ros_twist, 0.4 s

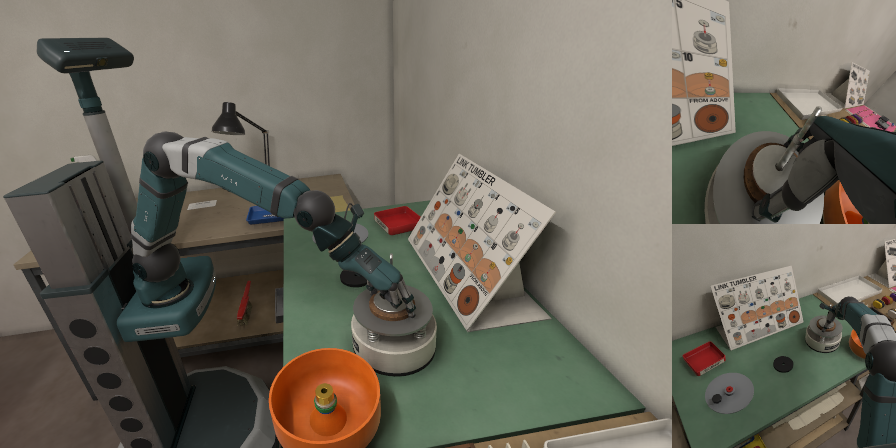R 634 -301 113, 25 19 -95, 60 -80 0, 56, tips 15 -2 125, 15 94 126, 6 43 70. Camera 519 -873 575, 3 90 -44, 99 -7 -8

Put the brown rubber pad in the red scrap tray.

twist: {linear: {x: 0.000, y: -0.001, z: 0.007}, angular: {x: 0.00, y: 0.00, z: 0.00}}
gripper: {position: 0.041}
thumb: {thumb_x: 0.000, thumb_y: 0.000, thumb_z: 0.000}
index: {index_x: 0.000, index_y: 0.000, index_z: 0.000}
middle: {middle_x: 0.000, middle_y: 0.000, middle_z: -0.008}
